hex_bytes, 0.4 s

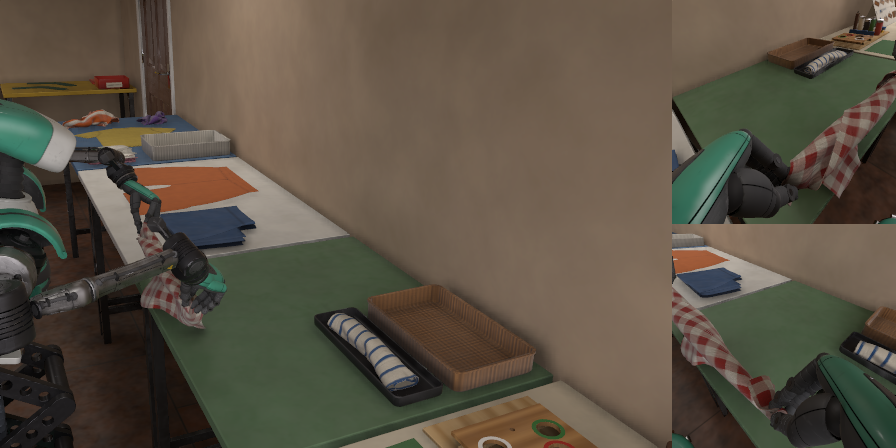R -287 631 1280, -42 86 29, 61 3 79, 0, tips 15 39 125, 24 50 126, 4 50 126, -13 47 122, -28 49 110. L -493 629 1690, -1 86 -50, -100 -3 -2, 0, tips 17 -42 125, 25 -51 126, 5 -46 124, -13 -47 122, -28 -49 109. Base. Camera 768, 1 33 94, 100 -3 0

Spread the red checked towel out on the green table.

633B8A80969263A9FEFFF80080080080080080080080080080080080080080080062C47E801963631605FFF800800800800800800800800800800800800800800800800800800
